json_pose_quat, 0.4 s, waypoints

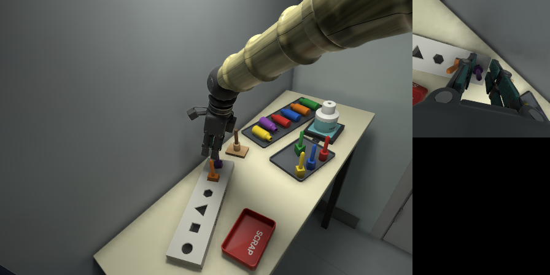R 940 -235 897, 23 10 -97, 36 -93 -1, 30. Camera 551 170 1397, 55 -55 -63, -77 -63 -13
{"arm": {"position": [0.940, -0.235, 0.897], "rotation": [0.029, -0.975, -0.181, -0.126], "gripper": 0.030}}

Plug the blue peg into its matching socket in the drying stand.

{"arm": {"position": [0.906, -0.259, 0.942], "rotation": [0.023, -0.982, -0.136, -0.127]}}
